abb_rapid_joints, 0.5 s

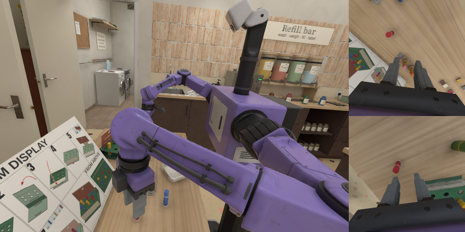R joints 115 53 62 116 -54 -91 96, 453 -199 98, 1 1 -100, 18 98 1, 35. L joints 139 82 49 121 62 113 -140, 410 350 157, 0 0 -100, -64 77 0, 35. Torso joints 775. Base. Camera 349 645 512, -5 -93 -36, -100 2 9
T_ROB_R: MoveAbsJ [114.6,53.1,62.0,116.1,-53.8,-90.8,95.6], vmax, fine, tool0;
T_ROB_R: g_MoveTo 34.8;
T_ROB_L: MoveAbsJ [138.6,81.8,48.7,121.3,61.6,113.3,-140.1], vmax, fine, tool0;
T_ROB_L: g_MoveTo 34.9;
Set_torso [774.9];
Set_base [0.0,0.0,0.0];

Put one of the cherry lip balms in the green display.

T_ROB_R: MoveAbsJ [115.8,59.0,60.9,121.5,-54.7,-92.6,96.3], vmax, fine, tool0;
T_ROB_L: MoveAbsJ [138.7,81.8,48.7,121.4,61.5,113.4,-140.1], vmax, fine, tool0;
